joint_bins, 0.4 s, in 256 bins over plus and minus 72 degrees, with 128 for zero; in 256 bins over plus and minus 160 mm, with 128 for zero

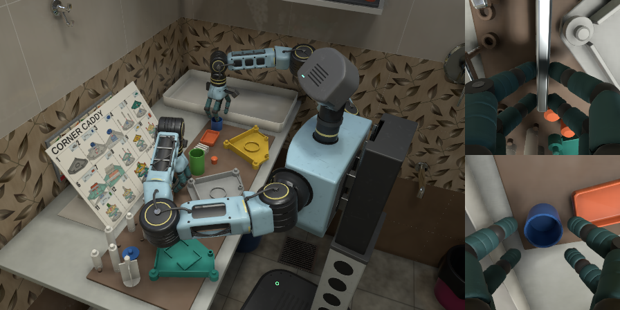R joints 114 40 -118 78 -69 83 122, 555 -252 85, 0 0 -100, 0 100 0, 46, tips 19 -31 131, 19 31 131, -19 31 131, -19 -31 131. L joints 80 43 -72 107 85 -102 74, 455 155 62, 1 0 -100, -98 -21 -1, 7, tips 19 12 130, 19 -11 131, -19 -11 131, -19 11 131. Torso joints 613. Base. Camera -134 835 904, 38 -68 -63, -85 -52 4

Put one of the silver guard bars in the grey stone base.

128 128 128 128 128 128 128 107 128 128 128 128 128 128 128 128 128 128 128 128 142 132 125 147 146 126 144 0 128 127 127 128 129 128 128 129 128 128 126 127 128 128 128 128
